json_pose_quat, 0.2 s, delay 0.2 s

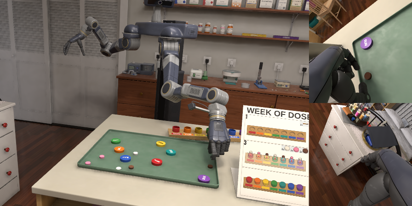R 420 -369 1101, 0 0 -100, 97 -26 0, 96, tips 15 -12 123, 21 106 124, 4 106 125, -13 107 122, -28 104 102. L 295 786 842, -1 -1 -100, -62 -79 1, 17, tips 17 -25 106, 17 -69 108, 6 -44 74, -10 -40 66, -22 -39 59. Base. Camera 1013 1368 1290, -57 -77 -27, -81 58 7
{"right": {"position": [0.420, -0.369, 1.101], "rotation": [0.000, 0.793, 0.609, 0.000], "gripper": 0.096, "thumb": [0.015, -0.012, 0.123], "index": [0.021, 0.106, 0.124], "middle": [0.004, 0.106, 0.125], "ring": [-0.013, 0.107, 0.122], "little": [-0.028, 0.104, 0.102]}, "left": {"position": [0.295, 0.786, 0.842], "rotation": [0.006, 0.945, -0.327, -0.001], "gripper": 0.017, "thumb": [0.017, -0.025, 0.106], "index": [0.017, -0.069, 0.108], "middle": [0.006, -0.044, 0.074], "ring": [-0.010, -0.040, 0.066], "little": [-0.022, -0.039, 0.059]}, "base": [0.000, 0.000, 0.000]}

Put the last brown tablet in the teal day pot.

{"left": {"position": [0.302, 0.793, 0.828], "rotation": [0.001, 0.945, -0.328, 0.000]}}
